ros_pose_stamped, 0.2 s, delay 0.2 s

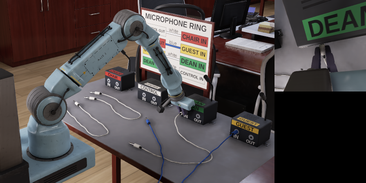R 664 -118 43, 43 0 -90, -2 -100 -1, 12. Base. Camera -639 -1116 814, 66 64 -39, 70 -71 1
pose: {position: {x: 0.6638, y: -0.1179, z: 0.0433}, orientation: {x: -0.976, y: 0.012, z: -0.219, w: 0.005}}
gripper: {position: 0.0121}
base: {forward: 0.0000, left: 0.0000, turn_left: 0.000}

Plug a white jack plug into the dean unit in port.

pose: {position: {x: 0.6793, y: -0.1180, z: 0.0431}, orientation: {x: -0.974, y: 0.011, z: -0.225, w: 0.003}}
gripper: {position: 0.0005}
